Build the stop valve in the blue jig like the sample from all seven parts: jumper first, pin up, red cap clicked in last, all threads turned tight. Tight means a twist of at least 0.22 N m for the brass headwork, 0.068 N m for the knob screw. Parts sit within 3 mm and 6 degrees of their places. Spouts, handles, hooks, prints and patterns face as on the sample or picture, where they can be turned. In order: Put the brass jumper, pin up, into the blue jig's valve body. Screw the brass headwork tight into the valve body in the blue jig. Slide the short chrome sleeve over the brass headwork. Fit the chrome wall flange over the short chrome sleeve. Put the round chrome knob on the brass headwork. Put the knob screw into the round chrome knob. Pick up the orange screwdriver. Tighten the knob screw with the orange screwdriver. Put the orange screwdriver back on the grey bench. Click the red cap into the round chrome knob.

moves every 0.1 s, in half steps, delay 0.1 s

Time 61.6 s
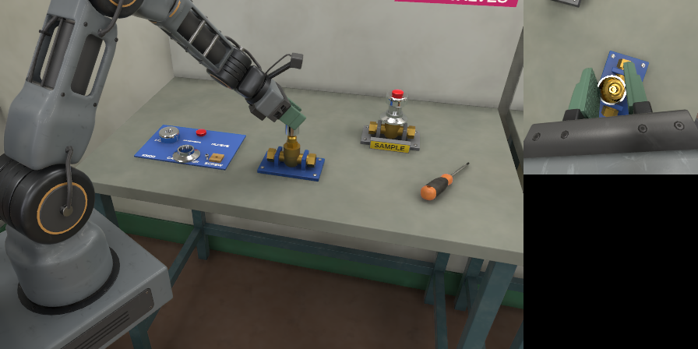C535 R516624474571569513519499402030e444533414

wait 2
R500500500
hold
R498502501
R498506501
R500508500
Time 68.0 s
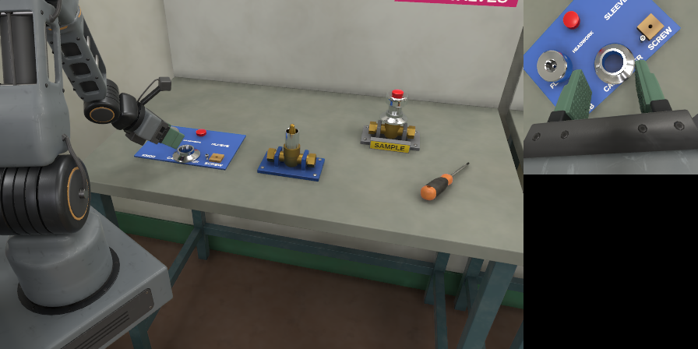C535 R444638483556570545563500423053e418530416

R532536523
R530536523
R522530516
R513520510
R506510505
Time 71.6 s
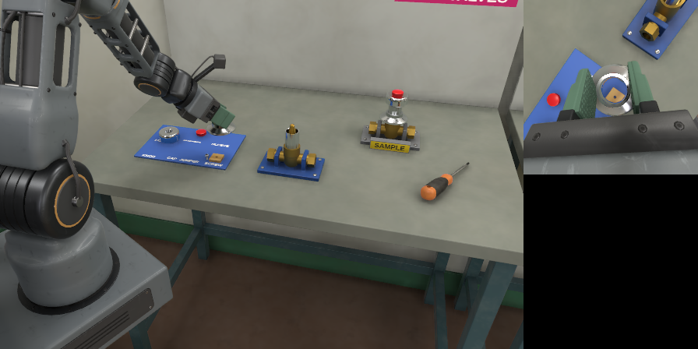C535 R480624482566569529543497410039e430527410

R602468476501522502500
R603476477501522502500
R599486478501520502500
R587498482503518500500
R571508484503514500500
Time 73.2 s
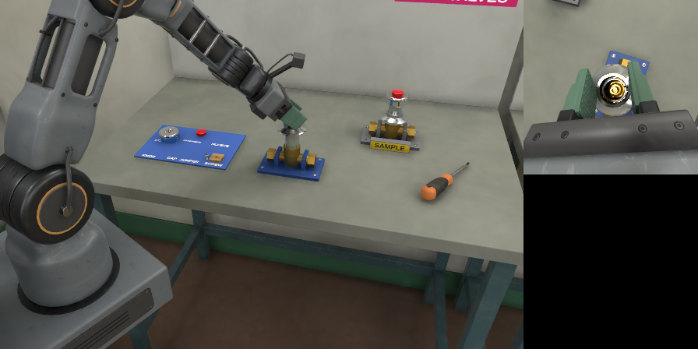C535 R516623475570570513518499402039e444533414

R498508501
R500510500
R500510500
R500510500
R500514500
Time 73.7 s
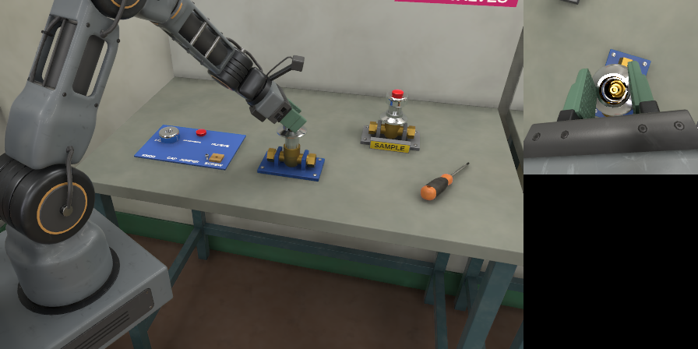C535 R516624475570570513518499402039e444534415

R500516500
R500518500
R500518500
R500518500
R500516500
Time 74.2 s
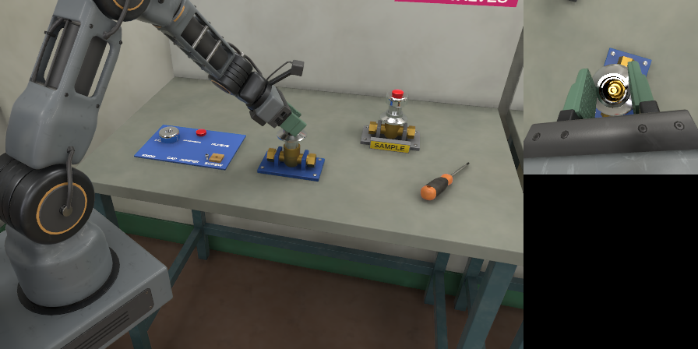C535 R516627475570570513518499402039e445535416

R500516500
R500516500
R500518500
R500518500
R500518500
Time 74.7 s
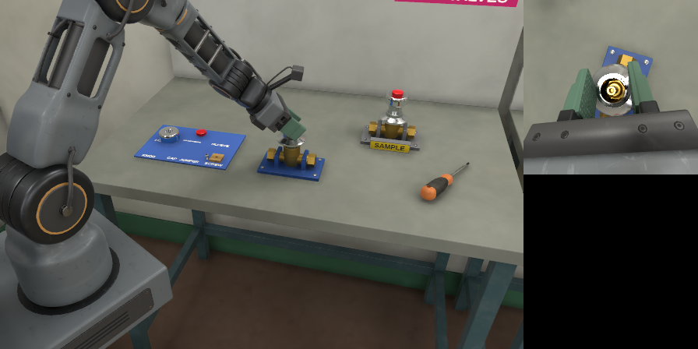C535 R516630475570570513518499402039e446536417

R500516500
R500516500
R500516500
R500518500
R500518500
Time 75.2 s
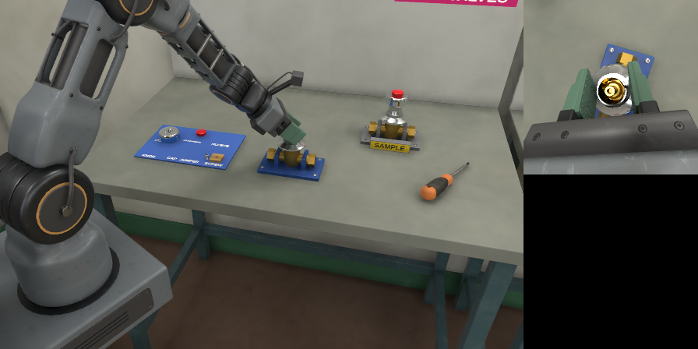C535 R516633475570570513518499402039e447537419

R501518502
R501518502
R501522502
R501528502
R501532502
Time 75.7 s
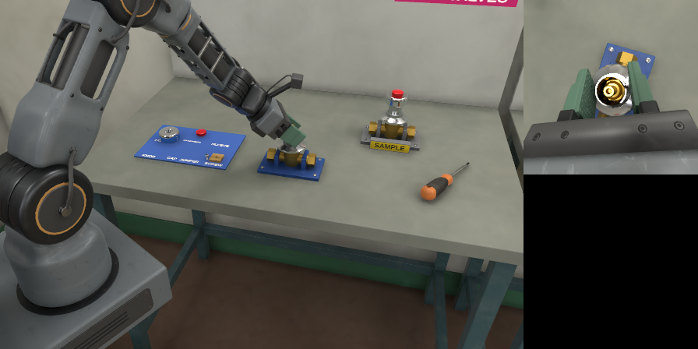C535 R516634475571569513518500402039e447538419

R502502503498500501500
R501502502
hold
hold
hold
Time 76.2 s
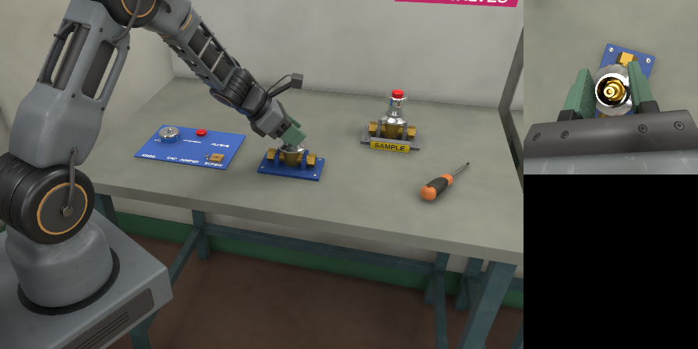C535 R516634475571569512518499402039e447538419

hold
R500502500501500502513
hold
hold
hold
hold
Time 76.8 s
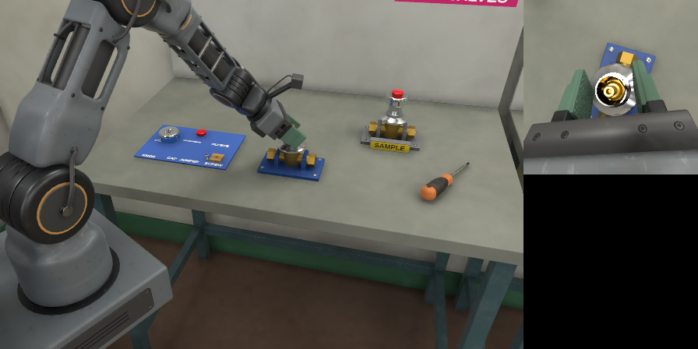C535 R516634475571570513518500402052e447538419

R500500500
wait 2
R500494500
R500486500
R497474500498498501500
R491466502498498501514
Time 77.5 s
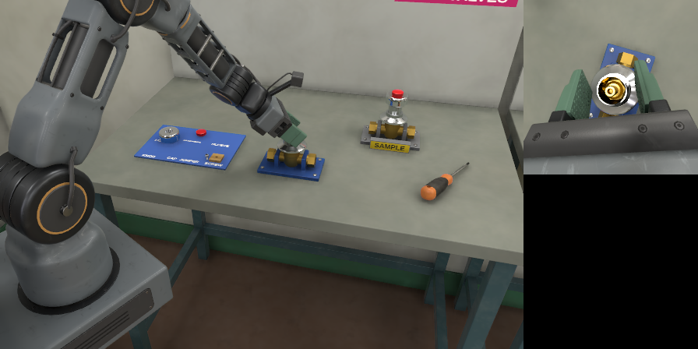C535 R516631475570570513519499402052e446536417

R473466508500494500500
R454476515500490500500
R430492523499484498500
R412506529499482498500
R400514533500478500500
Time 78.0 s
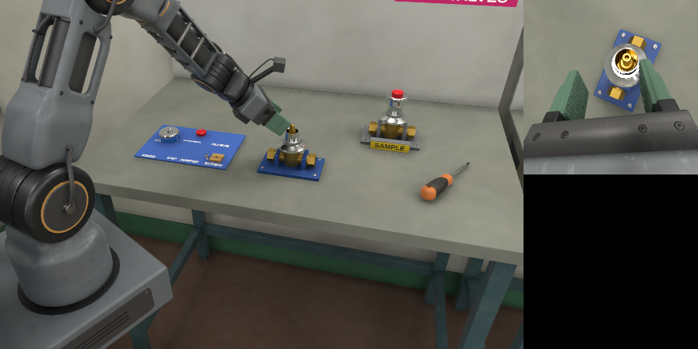C535 R501627479569570520529498404066e438532415

R395516534500478500500
R394520535500476500500
R394520535500476500500
R394518535500476500500
R392518533501478502500
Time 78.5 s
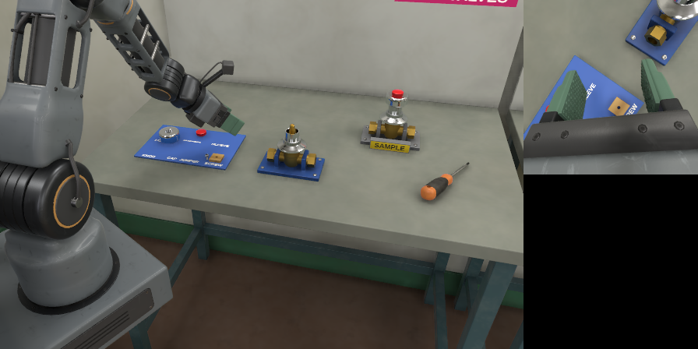C535 R473631488564569534549498413066e428531417

R392518533501478502500
R392518533500476500500
R391518535502476499500
R394518535501476502500
R404516532501478502500
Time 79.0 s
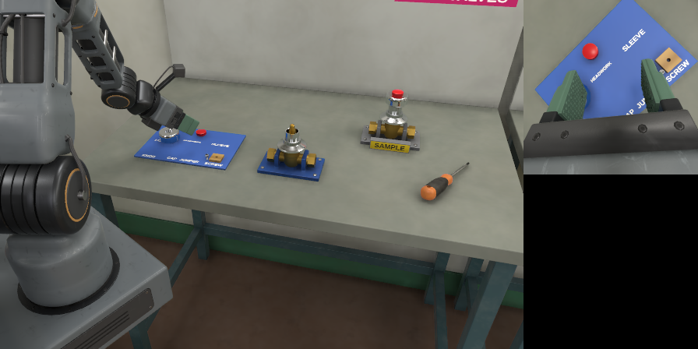C535 R444636496555569547566499425066e418533421

R418514527500482500500
R442510519500486500500
R464506512501490502500
R484504505
hold
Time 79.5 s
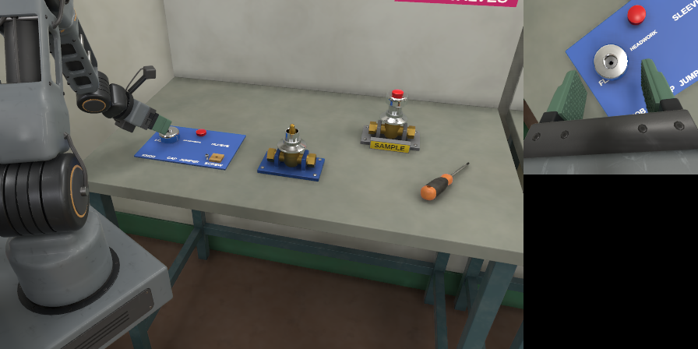C535 R430638501549569554574499433066e412535424

hold
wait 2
R506506505
R515516514
R524528525
R528536531
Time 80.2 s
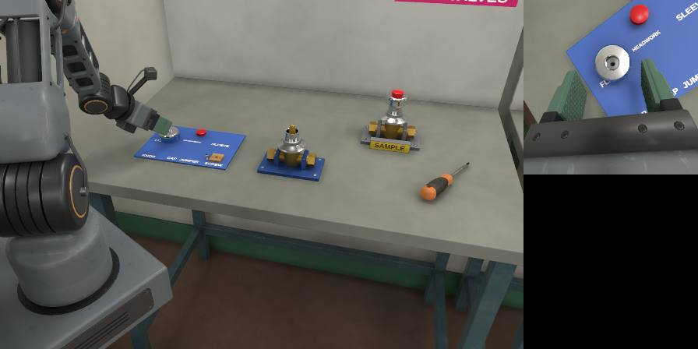C535 R432642504549569554574500433066e413537427

R525536526
R519530518
R511520512
R508510507
R504504502
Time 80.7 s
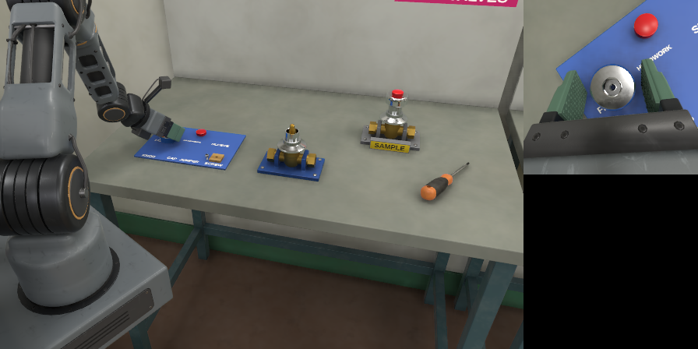C535 R437648508549569553574500433066e415543433

hold
R500500500
hold
R500500500500500500460
R500500500500500500460
R500500500500500500460
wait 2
R500500500500500500460
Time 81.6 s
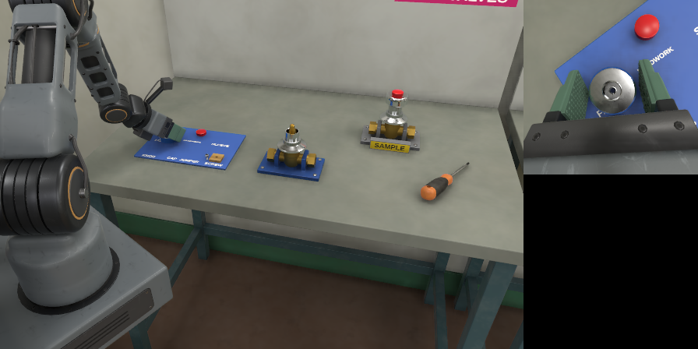C535 R437649508549569554574500433052e415543434

R500500500500500500490
R500500500500500500490
R500500500500500500490
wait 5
R500496500
R500490500
R502482499
R506474495500502500500
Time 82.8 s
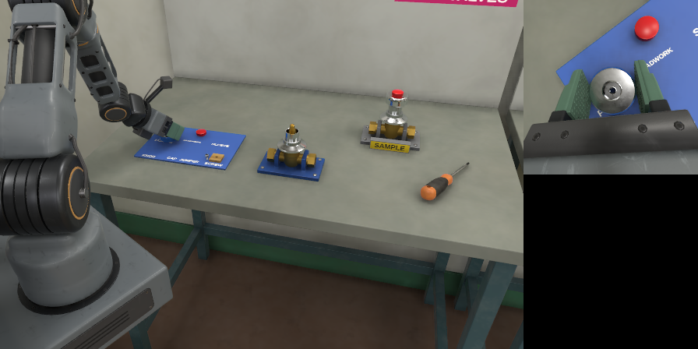C535 R437646508549569554574500433052e415542433

R522466489499506498500
R538460484499510498500
R561456474500514497500
R579456465500518497500
R590458460499522498500
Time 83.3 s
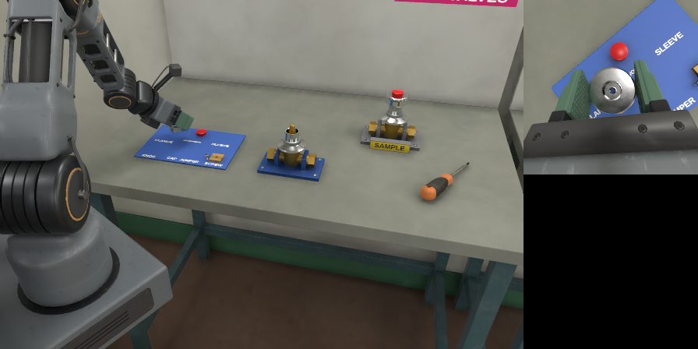C535 R450637503555568548567498426052e420536425

R593460457500524500500
R595462456500524500500
R598464457500524497500
R596466458499524498500
R596468458500524500500
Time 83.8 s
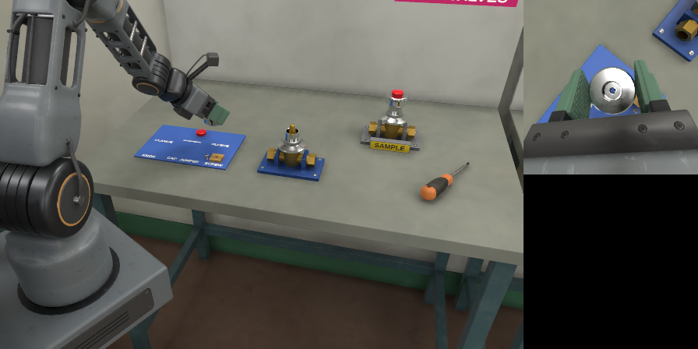C535 R475627492564568535549498413052e429531417

R595470456500522500500
R595472456500522500500
R593476457500522500500
R594478459500522500500
R590482460500522500500
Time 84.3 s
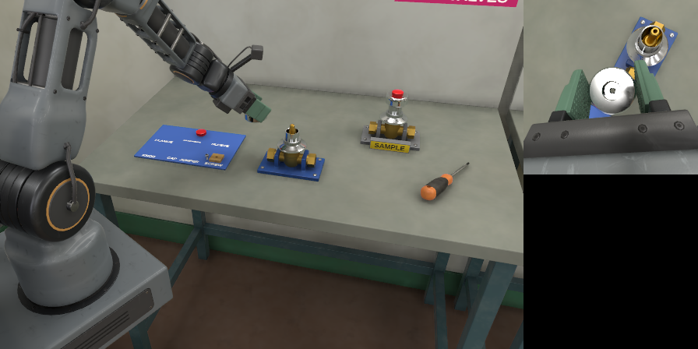C535 R501620481570569521531498405052e437530413

R582488463503520500500
R563498470503514500500
R544504479500510500500
R524506489
R510508497500502500500
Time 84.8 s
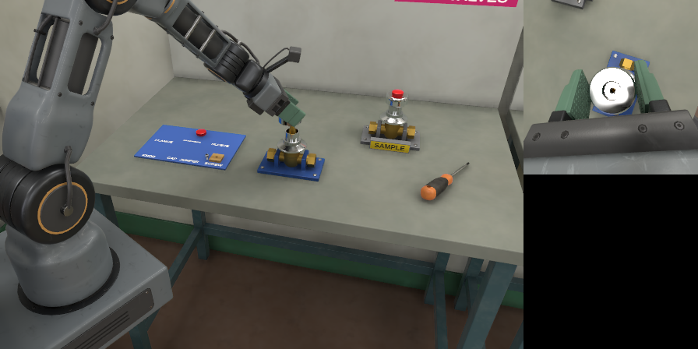C535 R516620475571569513519499402052e443532413

hold
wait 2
R499500498
hold
R499502498
R497506500
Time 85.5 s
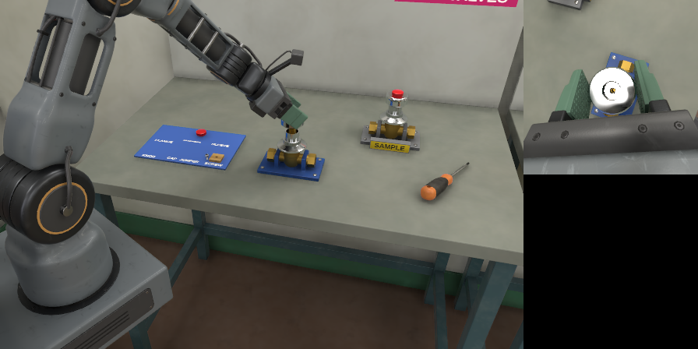C535 R516621474571569513519499402052e443532413

R498508501
R500508500
R500510500
R500514500
R500516500
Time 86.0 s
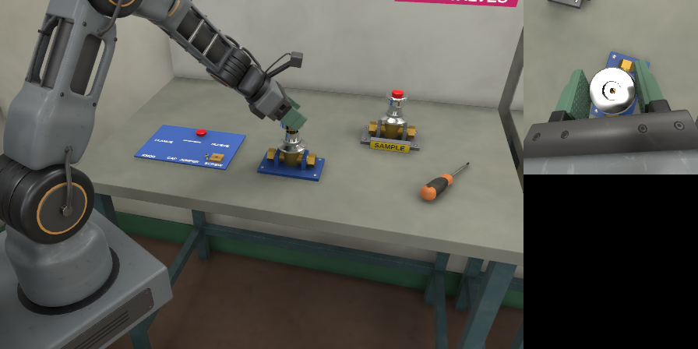C535 R516622475572568513519500402052e444533414

R500520500
R499520498
R499522498
R500524500
R500524500
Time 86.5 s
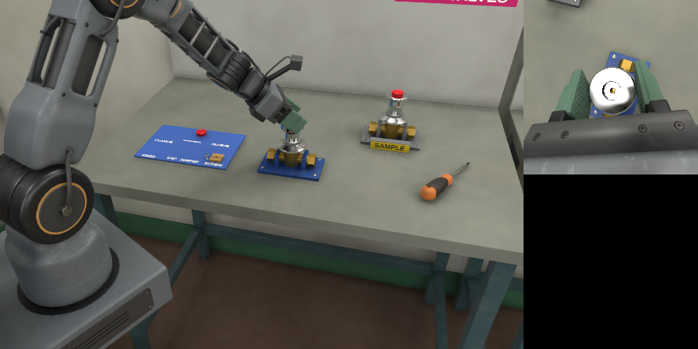C535 R516624475572568513519500402052e444534415

R499524498
R500528500
R500534500
R500538500
R502502503500500500500
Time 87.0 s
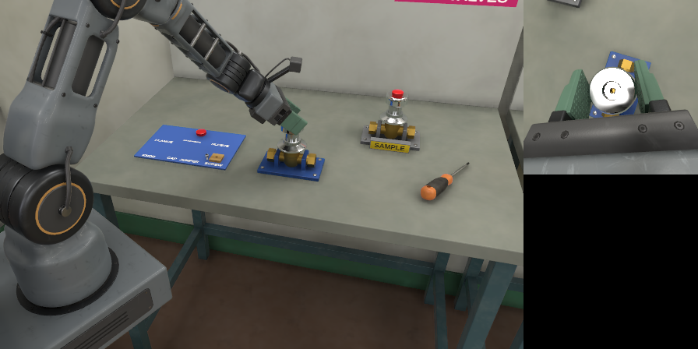C535 R516625475573567514519500402052e445534415

R501500502500500503500
R500500500500500503500
hold
hold
hold
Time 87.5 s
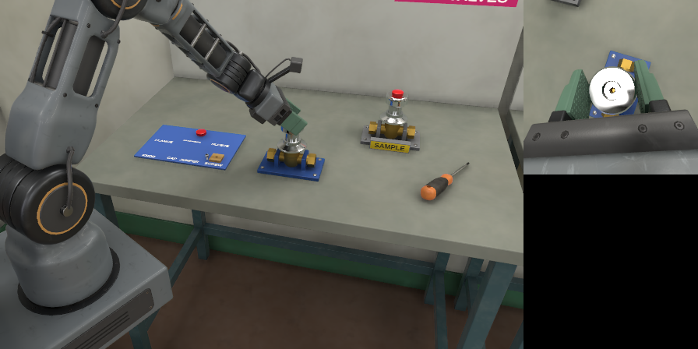C535 R516625475572568513518500402052e444534415

R500502500500500500512
R500502500498500501500
hold
hold
R499500498
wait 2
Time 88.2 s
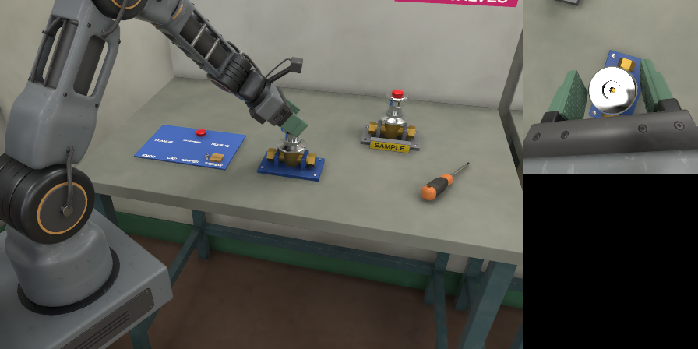C535 R516625474572569513518499402064e444534415

R500496500
R500490500
R497480500
R490472500500498500462
R471466502500494500500
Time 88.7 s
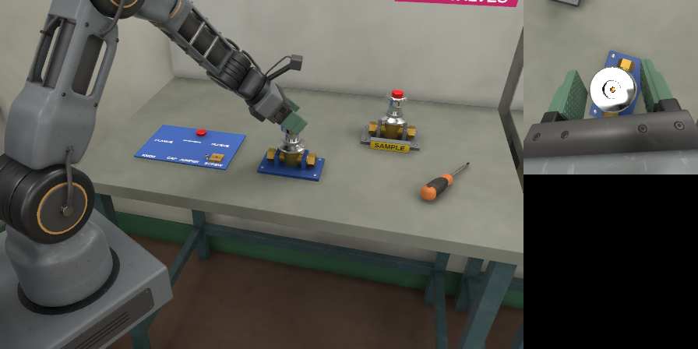C535 R516622474572569513519499402064e443532413

R450464503498492501500
R425470504498488501500
R404480505498484501500
R392496506498480501500
R389514506498480501500
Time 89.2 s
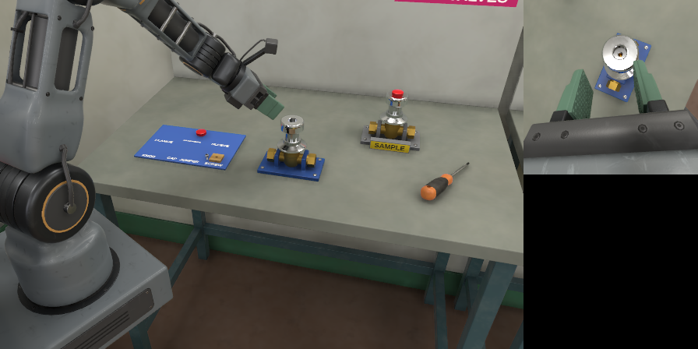C535 R497614475570569520529498404041e432525405

R392532506500480503500
R395542507501482502500
R400554507501482502500
R408564507501482502500
R419568506500484503500
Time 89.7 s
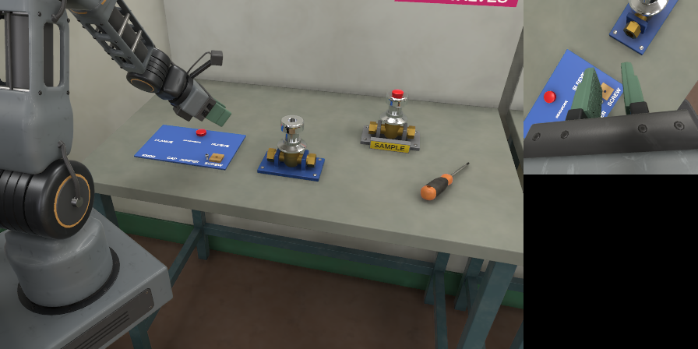C535 R470624476565569532545498411026e425525407

R432562506500488503500
R452546503501492502500
R471532502501494502500
R487516500
hold
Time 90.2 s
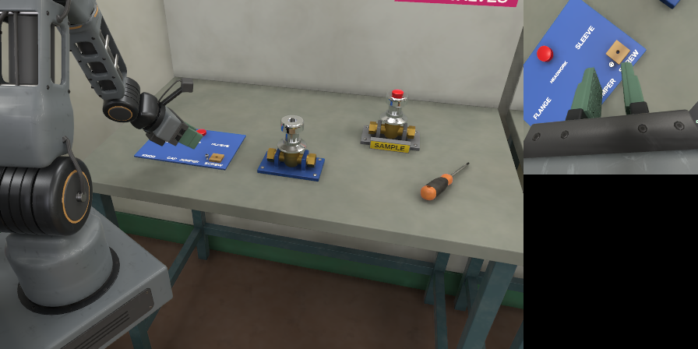C535 R456637477561570537553499415026e422528414

hold
hold
R509508506
R518516511
R529528518
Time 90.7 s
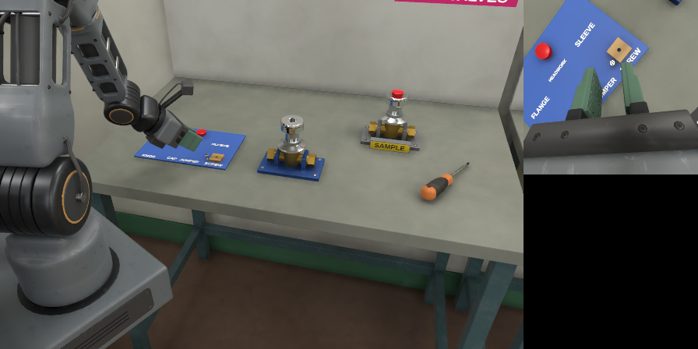C535 R458639478561570537553499415026e423530416

R534536522
R533536520
R524530515
R514520509
R506510505
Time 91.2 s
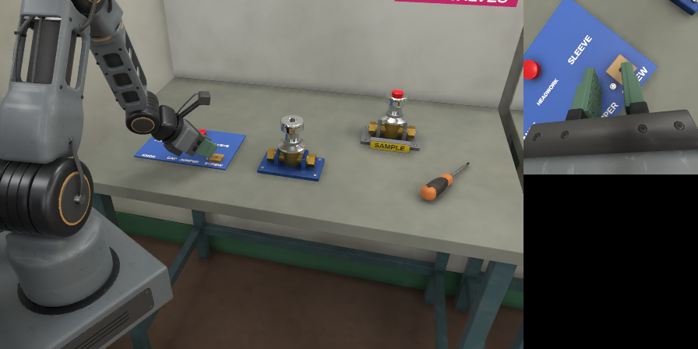C535 R464647483561570537553499415026e427536425

R503504500
hold
R500500500
hold
R500500500500500500481
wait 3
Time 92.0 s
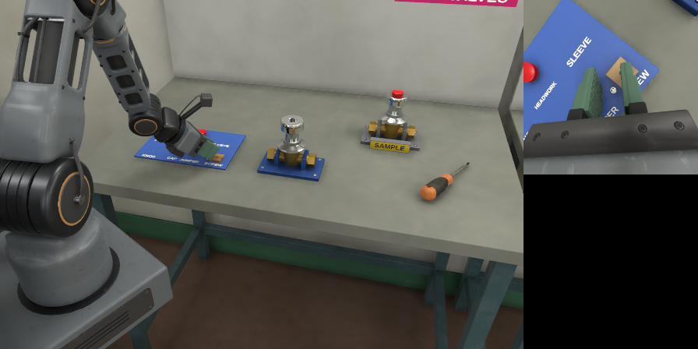C535 R465648483561570537553500415015e427536425

hold
hold
hold
R500500500500500500497
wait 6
R500496500
R500490500
R503478500
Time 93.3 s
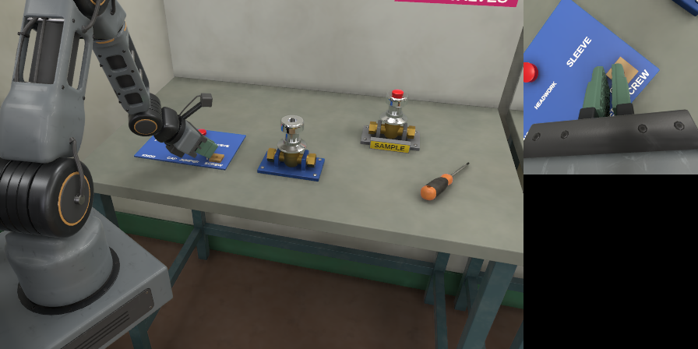C535 R465647483561570537553499415008e427536425

R509470498499502498500
R524458495499506498500
R541446492499510496500
R562438489499514496500
R576436485498518497500
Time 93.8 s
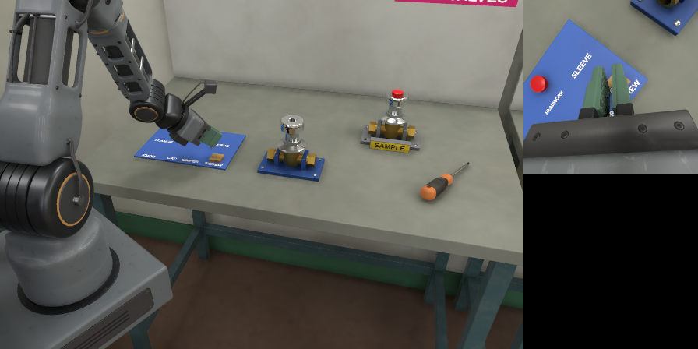C535 R471636482564569534549498413008e429530417

R588434484498522497500
R591436481499522498500
R594440482500522500500
R597444482500520500500
R597450482501520502500
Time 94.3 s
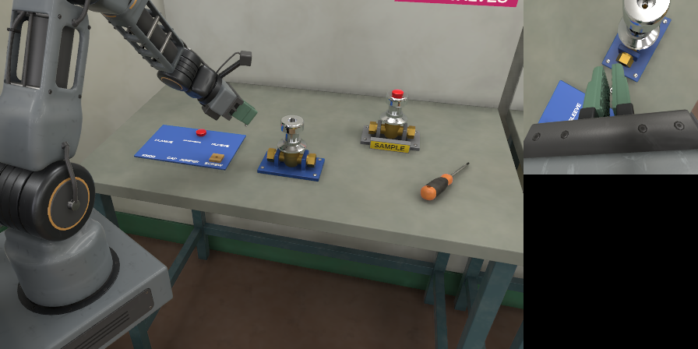C535 R495620478570569520531497405008e434528409

R592458483502518503500
R576476488502512503500
R557496492501508502500
R534514495
R516524498502502499500
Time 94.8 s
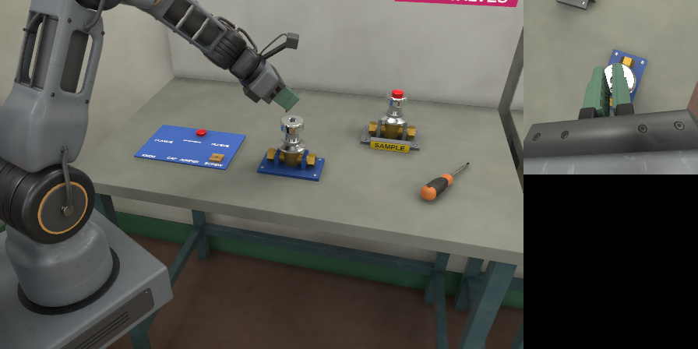C535 R516614475570570513519499402008e441530410

R504524499
R500518500
hold
hold
hold
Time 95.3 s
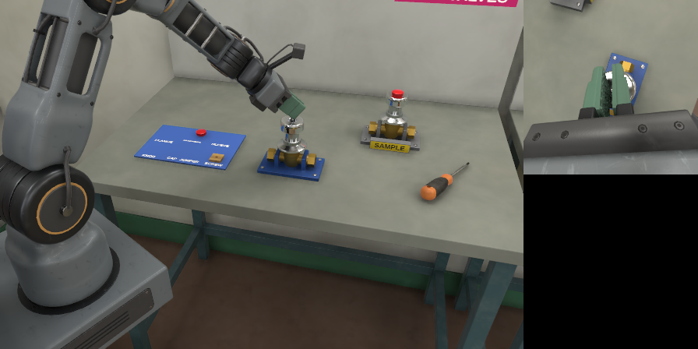C535 R516618475570570513519499402008e442531412

hold
R500502500
R500504500
hold
R500504500
R500504500
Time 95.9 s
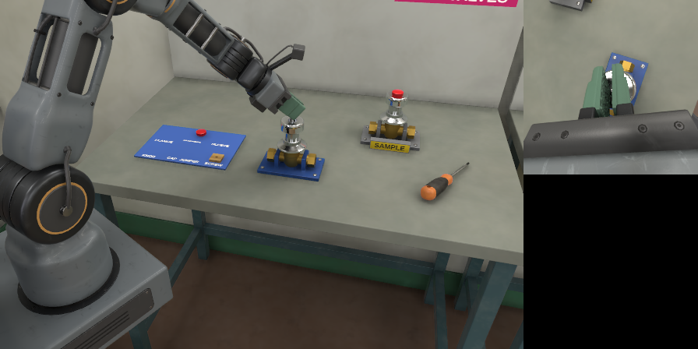C535 R516618475570570513519499402008e443531412

R500506500
R500506500
R500506500
R500506500
R500506500
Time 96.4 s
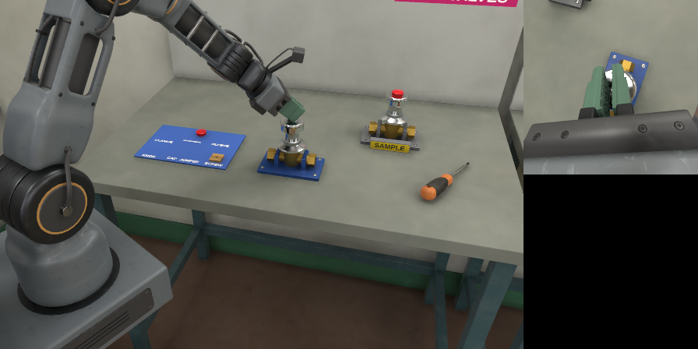C535 R516620475570570513519499402008e443532412

R500500500
hold
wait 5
R500498500500500500518
hold
hold
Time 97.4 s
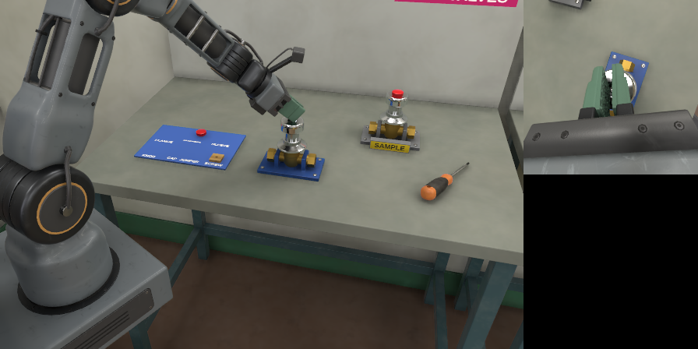C535 R516620475570570513519499402008e443532412

hold
hold
hold
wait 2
R500496500
R499492498
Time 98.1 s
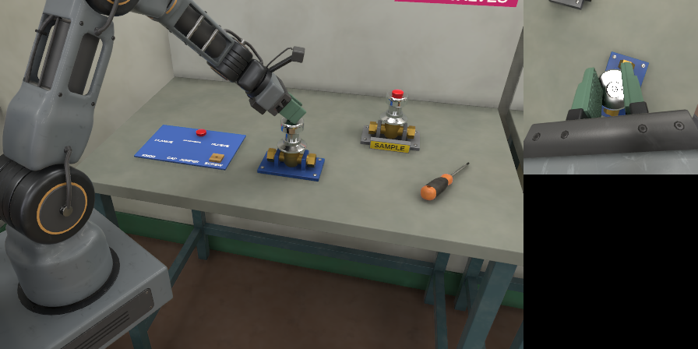C535 R516619475570570513519499402026e443532412

R500484497500502500500
R503478498504506502528
R508478497511514504500
R514482492520524507500
R522492489530538510500
